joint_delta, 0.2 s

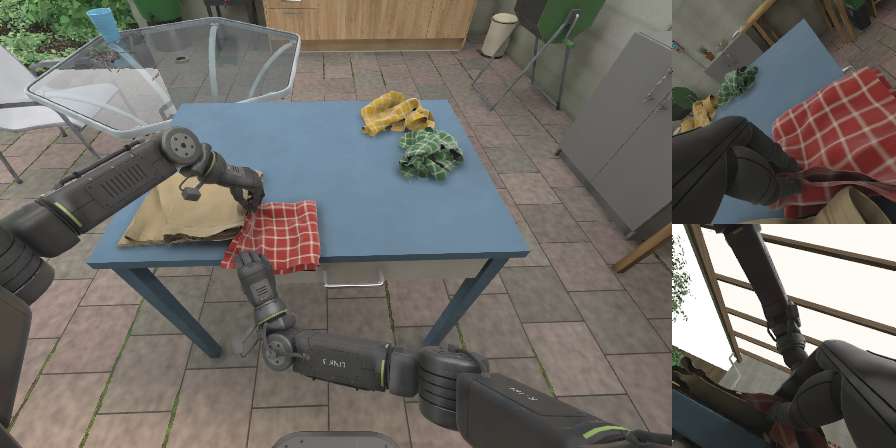R joints 29 -3 -85 67 -98 -58 131, 470 205 821, 81 53 -26, 27 6 96, 0, tips 11 31 105, 14 43 105, 3 42 106, -11 38 102, -23 40 92. L joints 67 43 -72 74 102 -60 -50, 592 190 855, 1 -2 -100, -35 94 -2, 0, tips 13 -32 105, 22 -40 105, 4 -41 106, -11 -39 102, -23 -39 92. Torso joints 678. Base. Head 0 50. Camera 131 2 1344, 64 0 -77, 0 -100 0

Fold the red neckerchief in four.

R501515510533490463563501t503519492i502488495m501493496r500500500l500500500 L514496504511502503528500t501481493i495509496m500507497r500500500 B500500500 E500499
